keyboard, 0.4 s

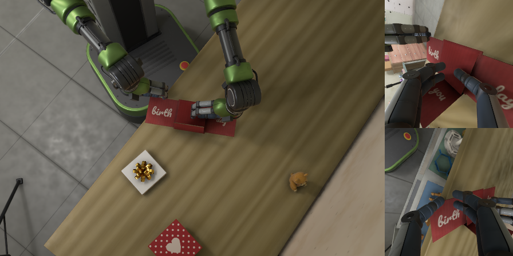R -97 1257 441, 58 81 6, 81 -58 -7, 15, tips 0 -17 146, 12 15 146, -12 15 147. L 28 1245 370, -74 67 4, 67 74 -5, 16, tips 0 18 146, 12 -15 146, -12 -15 146. Base. Camera 1281, 1 97 25, 100 -1 0

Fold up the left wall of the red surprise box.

R> a9 s26 k3 q8 l1 z4 L> z7 thumb 0 -4 -1
